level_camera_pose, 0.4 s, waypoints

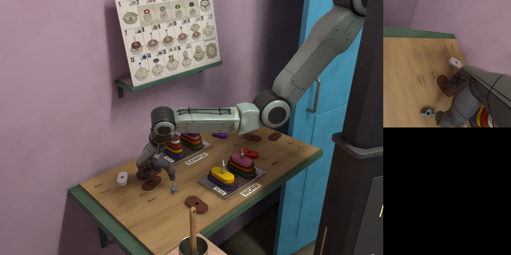R -119 724 1019, 38 91 15, -86 30 40, 46, tips 20 12 147, 19 104 148, 7 52 89, -13 48 80. Base. Camera 777, -1 46 89, 100 2 0
R470681505538591515414530540046t500500500i500500500m500500500r500500500 B500500500

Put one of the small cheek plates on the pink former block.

R467682506523597504410519540031t502511482i502488487
